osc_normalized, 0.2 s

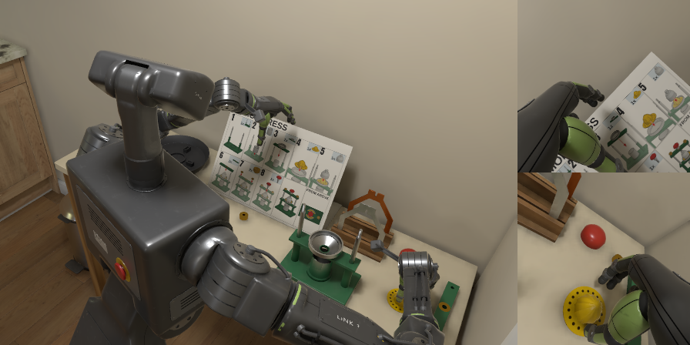R 556 -332 51, 0 0 -100, 100 10 0, 59, tips 15 10 124, 24 84 125, 6 84 125, -10 40 66, -21 39 60. L 522 160 304, 32 -4 -95, -94 9 -32, 96, tips 15 12 123, 23 -105 124, 6 -106 126, -10 -40 66, -22 -39 59. Base. Camera -259 -548 977, 56 55 -62, 73 -68 7

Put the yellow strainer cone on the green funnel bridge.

[-0.005, -0.005, -0.094, 0.005, 0.007, 0.000, -0.21, 0.000, 0.000, 0.000, 0.000, 0.000, 0.000, 0.000, 0.000, 0.000, 0.000, 0.000, 0.000, 0.000, 0.000, 0.000, 0.000, 0.000, 0.000, 0.000, 0.000, 0.000, -1.00, 0.000, 0.000, 0.000, 0.000, 0.000, 0.000, 0.000, 0.000, 0.000, 0.000, 0.000, 0.000, 0.000, 0.000, 0.000, 0.000, 0.000, 0.000]
